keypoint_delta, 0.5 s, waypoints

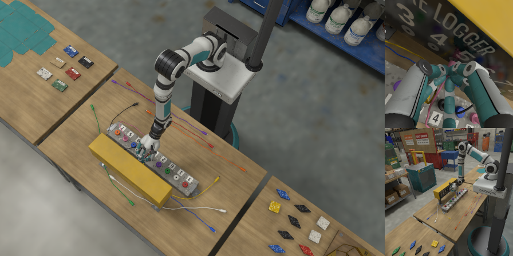R -156 1804 662, -41 73 -55, -61 23 76, 8, tips 0 -12 144, 9 -3 143, 6 9 144, -6 11 145, -12 -5 144. Base. Camera 1965, 5 90 42, 100 -6 0

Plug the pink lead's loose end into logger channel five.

R492497490495500506504497494t500502499i498501499m499498499r502495497l504503498 B500500500
